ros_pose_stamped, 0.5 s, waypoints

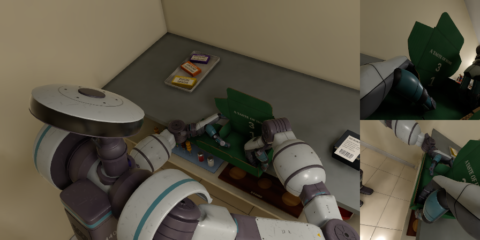R 557 -64 903, -4 -23 -97, 13 96 -24, 22, tips 21 40 152, 30 78 154, 6 87 153. L 643 137 891, 20 -91 -36, -88 -1 -47, 94, tips 39 -2 152, 30 -117 154, 6 -116 154. Base. Camera -254 -645 2215, 44 55 -71, 67 -73 -15
right_pose: {position: {x: 0.5574, y: -0.0640, z: 0.9032}, orientation: {x: -0.068, y: -0.991, z: 0.118, w: 0.011}}
right_gripper: {position: 0.0220}
right_thumb: {thumb_x: 0.0213, thumb_y: 0.0401, thumb_z: 0.1519}
right_index: {index_x: 0.0298, index_y: 0.0780, index_z: 0.1536}
right_middle: {middle_x: 0.0059, middle_y: 0.0871, middle_z: 0.1531}
left_pose: {position: {x: 0.6432, y: 0.1367, z: 0.8915}, orientation: {x: 0.485, y: -0.667, z: 0.519, w: 0.225}}
left_gripper: {position: 0.0939}
left_thumb: {thumb_x: 0.0389, thumb_y: -0.0021, thumb_z: 0.1517}
left_index: {index_x: 0.0297, index_y: -0.1167, index_z: 0.1541}
left_middle: {middle_x: 0.0060, middle_y: -0.1161, middle_z: 0.1543}
base: {forward: 0.0000, left: 0.0000, turn_left: 0.000}

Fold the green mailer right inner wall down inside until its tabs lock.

right_pose: {position: {x: 0.5586, y: -0.0669, z: 0.9014}, orientation: {x: -0.066, y: -0.998, z: 0.013, w: 0.004}}
right_gripper: {position: 0.0027}
right_thumb: {thumb_x: 0.0234, thumb_y: 0.0590, thumb_z: 0.1464}
right_index: {index_x: 0.0291, index_y: 0.0647, index_z: 0.1501}
right_middle: {middle_x: 0.0059, middle_y: 0.0839, middle_z: 0.1523}
left_pose: {position: {x: 0.6440, y: 0.1324, z: 0.8780}, orientation: {x: 0.480, y: -0.672, z: 0.525, w: 0.205}}
left_gripper: {position: 0.1090}
left_thumb: {thumb_x: 0.0175, thumb_y: 0.0128, thumb_z: 0.1479}
left_index: {index_x: 0.0297, index_y: -0.1167, index_z: 0.1551}
left_middle: {middle_x: 0.0060, middle_y: -0.1155, middle_z: 0.1543}
base: {forward: 0.0000, left: 0.0001, turn_left: 0.000}
